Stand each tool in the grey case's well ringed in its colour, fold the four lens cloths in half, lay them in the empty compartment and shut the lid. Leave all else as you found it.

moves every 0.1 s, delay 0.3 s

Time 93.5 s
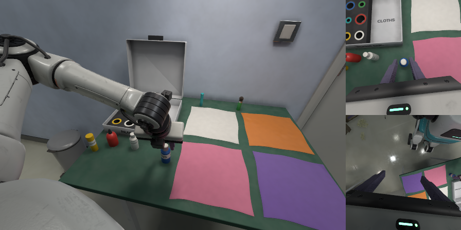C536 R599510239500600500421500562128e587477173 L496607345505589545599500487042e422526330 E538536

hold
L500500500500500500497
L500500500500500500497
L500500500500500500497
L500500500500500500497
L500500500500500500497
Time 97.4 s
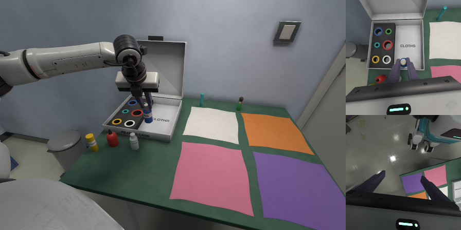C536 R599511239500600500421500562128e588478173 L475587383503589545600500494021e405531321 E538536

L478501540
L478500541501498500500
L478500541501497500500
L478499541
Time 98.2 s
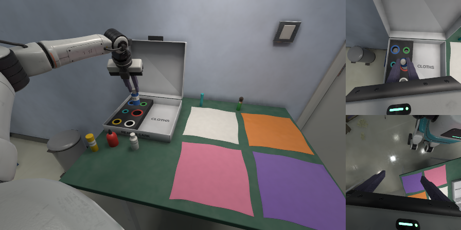C536 R599511239500600500421500562128e588478173 L455587419500589545600500500021e412530326 E538536

L488505525e525504511
L493510517
L496511510
L498512506
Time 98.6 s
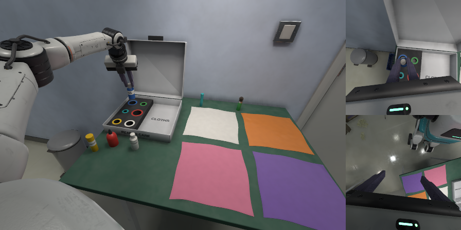C536 R599511239500600500421500562128e588478173 L446588434498589545600500504021e423528331 E538536

L498512504500500500500
L499510503
L499507502
L500504502
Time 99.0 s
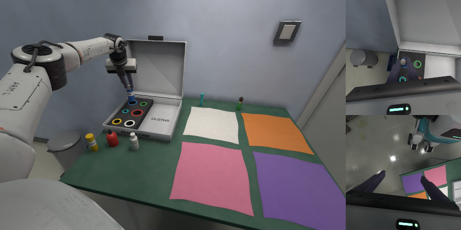C536 R599511239500600500421500562128e588478173 L444593438498589546600500504021e429531334 E538536

hold
L500500500
hold
hold
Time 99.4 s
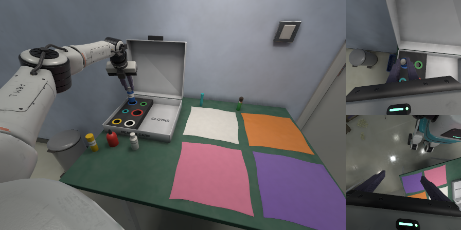C536 R599511239500600500421500562128e588478173 L444596439498589545600500504021e431533335 E538536

L500500500
L500501500
L501503500
L501505500
L501507500
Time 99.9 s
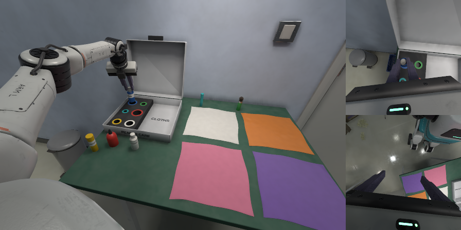C536 R599511239500600500421500562128e587477173 L444596439498589545600500504021e431533335 E538536

L501508500
L500509500
L500510500
L500510500
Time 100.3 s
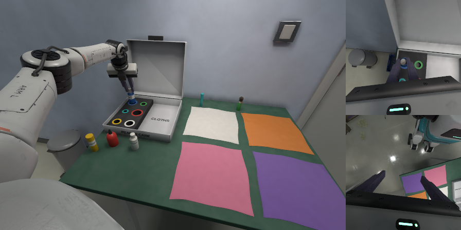C536 R599511239500600500421500562128e587478173 L444598439498589545600500504021e431534335 E538536

L500510500
L500509500
L500507500
L500505500
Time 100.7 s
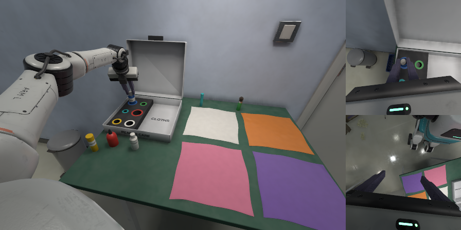C536 R599511239500600500421500562128e588478173 L444603439498589545600500504021e431536335 E538536

L500503500
L500501500
hold
hold
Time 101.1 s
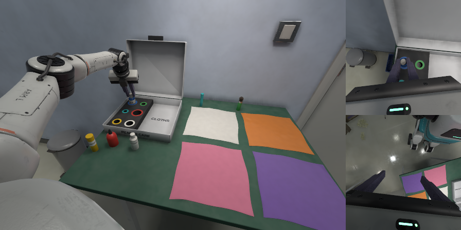C536 R599511239500600500421500562128e588478173 L444606439498589545600500504021e432537335 E538536

hold
L500500500500500500527
hold
hold
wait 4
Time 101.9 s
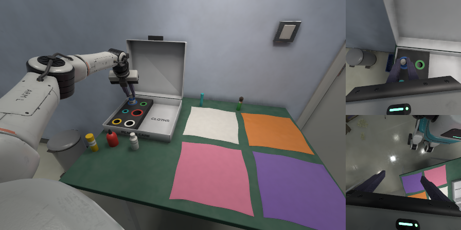C536 R599511239500600500421500562128e588478173 L444606439498589545600500504022e432538335 E538536

hold
L500496499
L500492498
L499486497
L500480494
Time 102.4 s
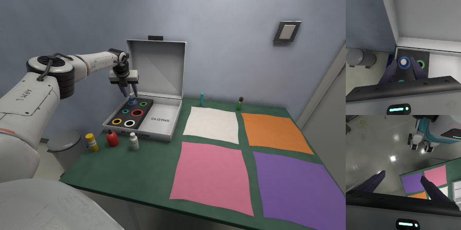C536 R599511239500600500421500562128e587478173 L444606439498589545600500504048e432538335 E538536

L499476490
L497478484500499500500
L493484476500498500500
L491491468500498500500
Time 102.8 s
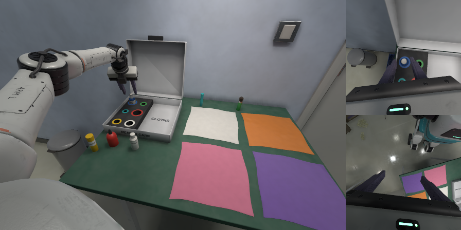C536 R599511239500600500421500562128e587477173 L444600438498589545600500504048e428534334 E538536

L489496461499498499500
L488500457499497499500
L487502456499497500500
L487502455499497500500
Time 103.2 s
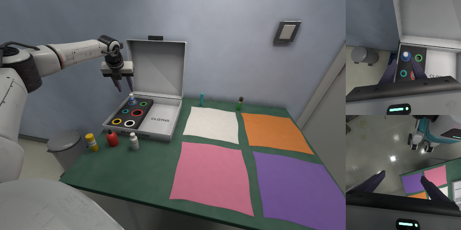C536 R599511239500600500421500562128e587478173 L442592428497589546600500506048e414531328 E538536

L487502455499497500500
L486502455499497500500
L486501455499498500500
L487502455499498500500e482530471
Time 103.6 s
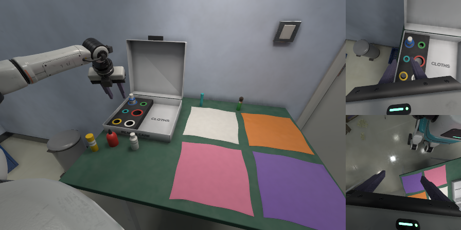C536 R599511239500600500421500562128e588477173 L436592409495589546599500511048e397539316 E538536

L487502455499497500500
L487502456499497500500
L485502455498497501500
L486502456498497501500e492524470
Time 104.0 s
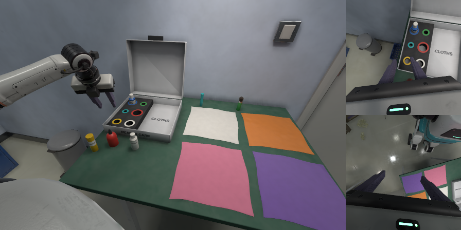C536 R599511239500600500421500562128e588478173 L430593389494589546599500514048e387551303 E538536

L487504460499497500500
L490506466499498500500
L492509475e493501476
L495512485498499500500
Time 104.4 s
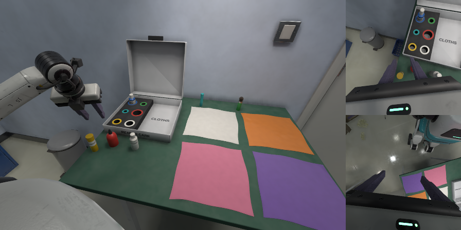C536 R599511239500600500421500562128e588478173 L425593370491589546598500519048e382562289 E538536

L498515493499499500500
L499517498
L499518499
L500517500
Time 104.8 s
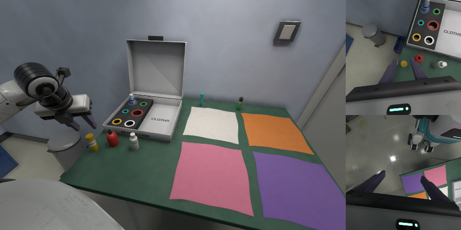C536 R599511239500600500421500562128e588478173 L421597359490589545598500521048e380566278 E538536

L500515500
L500513500e501504497
L500509500
L501505500
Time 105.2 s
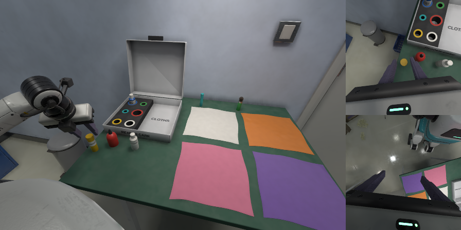C536 R599511239500600500421500562128e588478173 L421604358490589545598500522048e379566275 E538536

L500503500
hold
hold
hold
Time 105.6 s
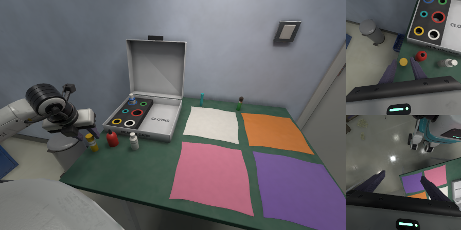C536 R599510239500600500421500562128e587477173 L421608358490589545598500522048e379567274 E538536

L500499500500500500497
hold
hold
hold
hold
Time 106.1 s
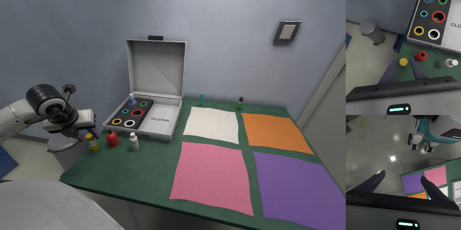C536 R599511239500600500421500562128e587477173 L421609358490589545598500522048e379567273 E538536

L500500500500500500497
hold
L500500500500500500497
hold
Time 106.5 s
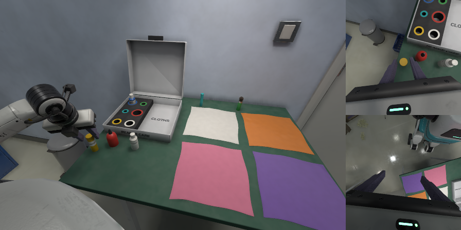C536 R599511239500600500421500562128e587477173 L421609358490589545598500522042e379567274 E538536

L500500500500500500497
hold
L500500500500500500497
hold
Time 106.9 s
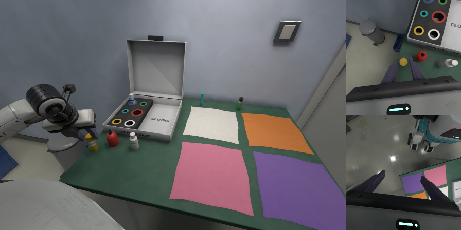C536 R599511239500600500421500562128e587477173 L421609358490589545598500522036e379567274 E538536

L500500500500500500497
hold
L500500500500500500497
hold
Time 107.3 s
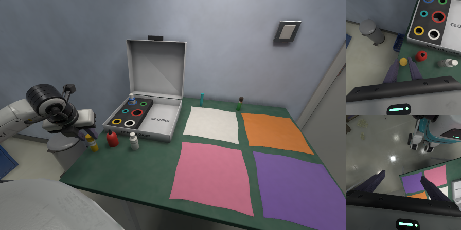C536 R599511239500600500421500562128e587477173 L421609358490589545598500522030e379567274 E538536

L500500500500500500497
hold
L500500500500500500497
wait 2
L500498500500500500497
L500494500
L500487501
L501481502
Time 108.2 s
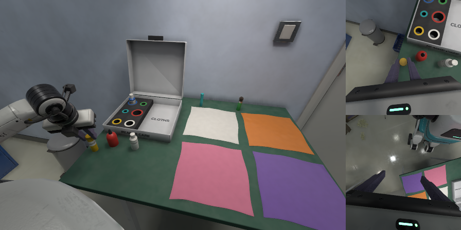C536 R599511239500600500421500562128e587477173 L421609358490589545598500522027e379567274 E538536

L501477502e502498511
L501475502e502498512
L502475506e502494516
L503479511500501500500
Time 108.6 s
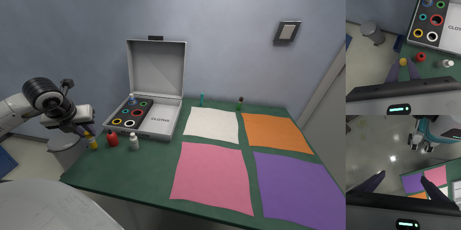C536 R599511239500600500421500562128e587477173 L421603359490589545598500522027e379566275 E538536

L507485520
L510491527500502500500
L512496534500502501500
L514499538500503500500
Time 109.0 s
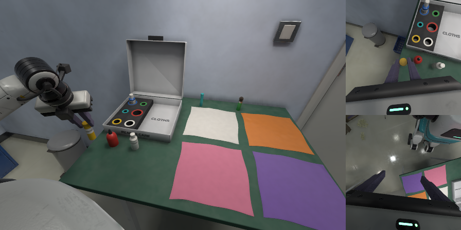C536 R599511239500600500421500562128e587478173 L422593361491589545598500521027e380563282 E538536

L514500539500503500500e512483530
L514501539501503500500
L513501536501503500500
L511504531
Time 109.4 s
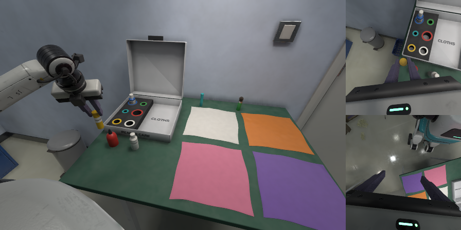C536 R599511239500600500421500562128e587477173 L427591375492589544598500518027e383555294 E538536

L508507523501502500500
L505510515
L502511508
L501510503
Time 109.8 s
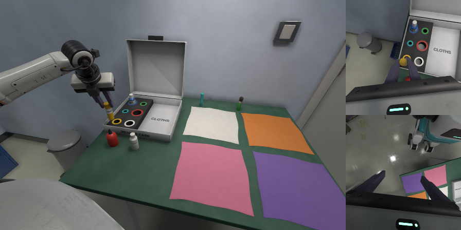C536 R599510239500600500421500562128e587478173 L433591391493589544599501514027e389547306 E538536

L500508501
L500505501
hold
hold
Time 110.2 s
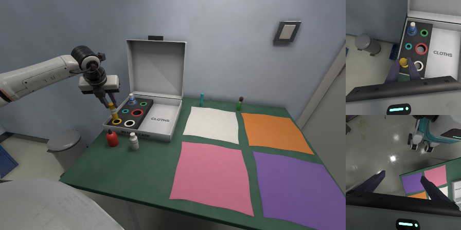C536 R599510239500600500421500562128e587477173 L434596395494589545599501513027e390545308 E538536

hold
L500501500
L500502500
L500504500
L501505500
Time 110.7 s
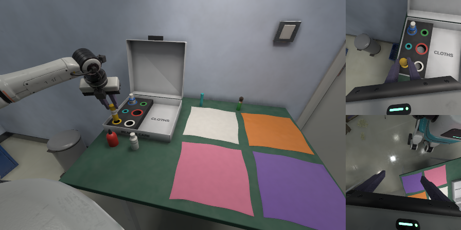C536 R599511239500600500421500562128e587478173 L434597395494589545599500513027e390545308 E538536

L501507501
L501508501
L500509500
L500510500
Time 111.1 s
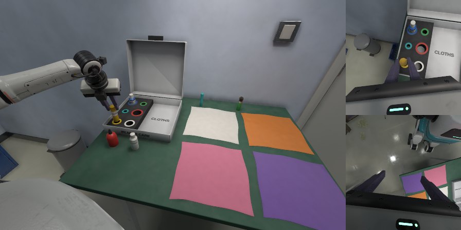C536 R599510239500600500421500562128e587477173 L435599395494589545599500513027e390545308 E538536

L500510500
L500510500
L500509500
L500508500
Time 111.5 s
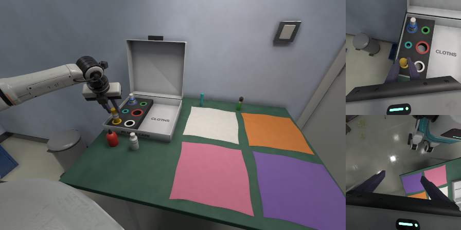C536 R599510239500600500421500562128e587477173 L435603396494589545599500513027e390545308 E538536

L500505500
L500503500
hold
hold
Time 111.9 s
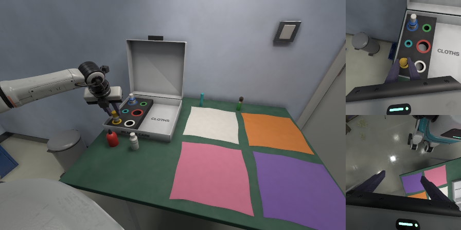C536 R599510239500600500421500562128e587477173 L435607396494589545599501513027e390545308 E538536

L500500500
hold
L500500500500500500523
hold
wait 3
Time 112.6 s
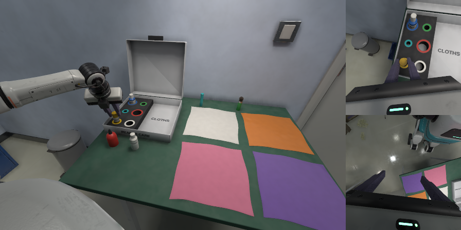C536 R599511239500600500421500562128e587478173 L435608396494589545599500513027e390545308 E538536

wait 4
L500497499
L500494498
L500488497
L501483495
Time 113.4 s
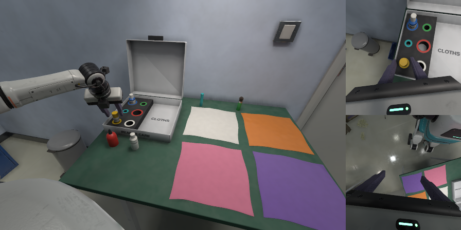C536 R599511239500600500421500562128e587478173 L435608396494589545599500513050e390545308 E538536

L501481491
L501482488500500500503
L502487483
L503493478500500500507e494509490
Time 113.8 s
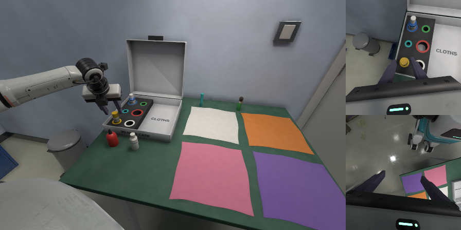C536 R599510239500600500421500562128e587477173 L435603394494589545599500513050e390546307 E538536

L503498474e493514487
L503502472499500500504
L504503471
L503503471499500500503
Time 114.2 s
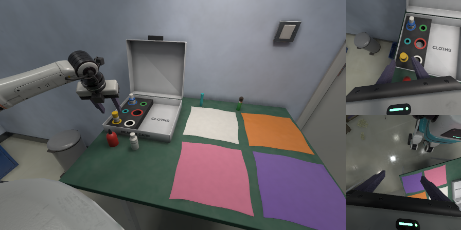C536 R599510239500600500421500562128e587477173 L436597387494589546599500513057e387548303 E538536

L503504474
L502506478
L502510484
L501514490
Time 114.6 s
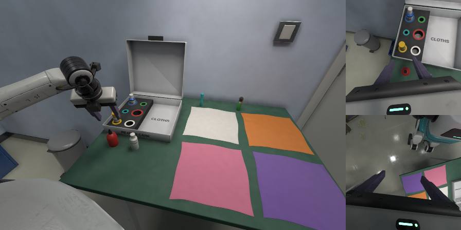C536 R599511239500600500421500562128e588478173 L437598374494589545599500513064e384553297 E538536

L500518495
L500520499
L500520500e500503498
L500519500
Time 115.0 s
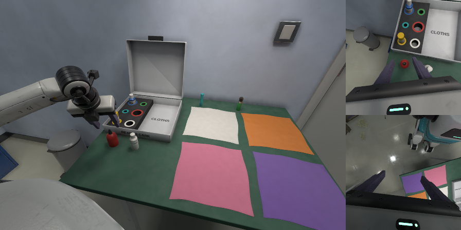C536 R599511239500600500421500562128e588478173 L438602367494589545599500513064e382556293 E538536

L500517501
L500515500
L501511500
L500506500
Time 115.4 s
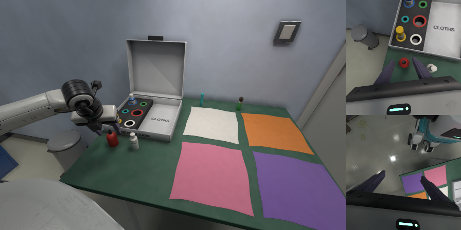C536 R599511239500600500421500562128e588478173 L438610367494589545599500513064e382556291 E538536

L500503500
hold
hold
hold
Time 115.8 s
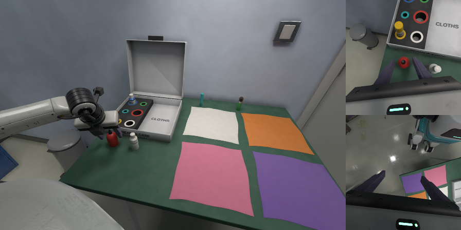C536 R599511239500600500421500562128e588478173 L438615367494589545599500513064e382556291 E538536

L500500500500500500497
hold
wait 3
L500499500500500500497
hold
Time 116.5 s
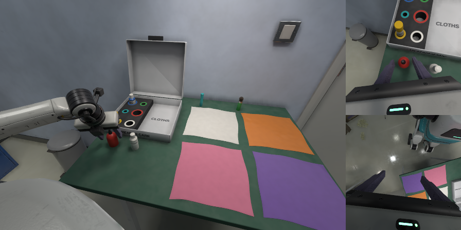C536 R599511239500600500421500562128e588478173 L438616367494589545599500513061e382556291 E538536

L500500500500500500497
hold
L500500500500500500497
hold
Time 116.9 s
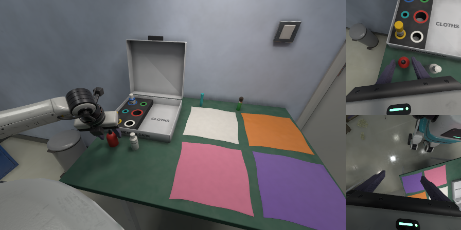C536 R599511239500600500421500562128e588478173 L438615367494589545599500513055e382556291 E538536

L500500500500500500497
hold
L500500500500500500497
hold
